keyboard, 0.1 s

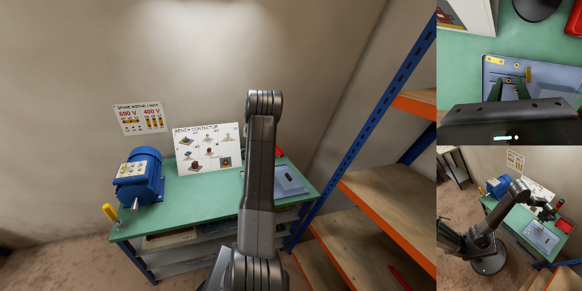R 228 646 692, -1 100 -1, 90 1 43, 29. Base. Camera 739, 0 59 81, 100 0 0

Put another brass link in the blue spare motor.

> d17 f14 w4
